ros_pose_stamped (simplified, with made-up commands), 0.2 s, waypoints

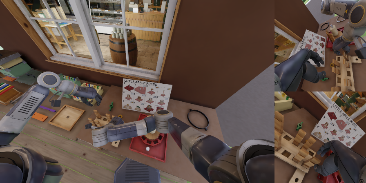R 339 136 161, -1 0 -100, 95 -31 -1, 33, tips 15 23 124, 24 71 125, 7 71 125, -10 40 66, -21 39 60. L 418 250 332, 0 1 -100, -26 97 1, 21, tips 15 -28 124, 24 -65 125, 6 -65 125, -10 -41 66, -21 -39 59. Base. Camera 111 0 800, 65 -2 -76, -2 -100 0
right_pose: {position: {x: 0.3389, y: 0.1365, z: 0.1614}, orientation: {x: -0.809, y: -0.587, z: 0.003, w: 0.003}}
right_gripper: {position: 0.0334}
right_thumb: {thumb_x: 0.0155, thumb_y: 0.0227, thumb_z: 0.1243}
right_index: {index_x: 0.0238, index_y: 0.0708, index_z: 0.1254}
right_middle: {middle_x: 0.0068, middle_y: 0.0714, middle_z: 0.1248}
right_ring: {ring_x: -0.0097, ring_y: 0.0403, ring_z: 0.0658}
right_little: {little_x: -0.0210, little_y: 0.0391, little_z: 0.0596}
left_pose: {position: {x: 0.4180, y: 0.2497, z: 0.3319}, orientation: {x: 0.130, y: -0.992, z: -0.003, w: 0.001}}
left_gripper: {position: 0.0213}
left_thumb: {thumb_x: 0.0149, thumb_y: -0.0284, thumb_z: 0.1242}
left_index: {index_x: 0.0240, index_y: -0.0649, index_z: 0.1251}
left_middle: {middle_x: 0.0060, middle_y: -0.0646, middle_z: 0.1252}
left_ring: {ring_x: -0.0097, ring_y: -0.0405, ring_z: 0.0661}
left_little: {little_x: -0.0210, little_y: -0.0391, little_z: 0.0594}
base: {forward: 0.0000, left: 0.0000, turn_left: 0.000}

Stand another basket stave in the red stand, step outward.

right_pose: {position: {x: 0.3409, y: 0.1364, z: 0.1491}, orientation: {x: -0.813, y: -0.583, z: 0.002, w: 0.001}}
right_gripper: {position: 0.0245}
right_thumb: {thumb_x: 0.0145, thumb_y: 0.0277, thumb_z: 0.1243}
right_index: {index_x: 0.0238, index_y: 0.0656, index_z: 0.1254}
right_middle: {middle_x: 0.0058, middle_y: 0.0674, middle_z: 0.1248}
right_little: {little_x: -0.0208, little_y: 0.0392, little_z: 0.0598}
left_pose: {position: {x: 0.4179, y: 0.2500, z: 0.3319}, orientation: {x: 0.130, y: -0.992, z: -0.003, w: 0.001}}
left_gripper: {position: 0.0217}
left_thumb: {thumb_x: 0.0150, thumb_y: -0.0282, thumb_z: 0.1243}
left_index: {index_x: 0.0241, index_y: -0.0658, index_z: 0.1254}
left_ring: {ring_x: -0.0097, ring_y: -0.0403, ring_z: 0.0654}
left_little: {little_x: -0.0206, little_y: -0.0390, little_z: 0.0598}
base: {forward: -0.0001, left: 0.0000, turn_left: 0.000}
